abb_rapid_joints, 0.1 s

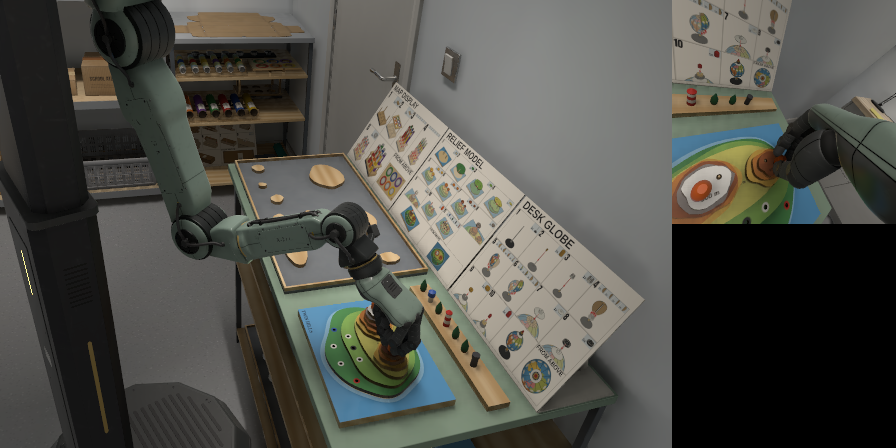R joints 63 13 105 -5 -81 7, 345 -508 103, 0 0 -100, 33 -94 0, 6, tips 20 44 148, 31 68 149, 8 70 149, -14 51 68. Torso joints 680. Base. Camera -315 -1066 904, 55 64 -54, 79 -61 8
MoveAbsJ [62.6,13.1,104.6,-5.0,-81.0,7.3], vmax, fine, tool0;
g_MoveTo 5.7;
Set_thumb [19.6,44.1,148.0];
Set_index [30.8,68.2,149.4];
Set_middle [7.7,69.5,149.4];
Set_ring [-13.9,50.7,67.7];
Set_torso [680.3];
Set_base [0.0,0.0,0.0];

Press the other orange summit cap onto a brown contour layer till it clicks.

MoveAbsJ [62.6,12.8,103.8,-5.1,-79.8,7.4], vmax, fine, tool0;
g_MoveTo 0.0;
Set_thumb [21.5,63.4,140.8];
Set_index [28.7,58.1,145.6];
Set_middle [6.9,59.5,144.7];
Set_ring [-13.8,50.7,67.7];
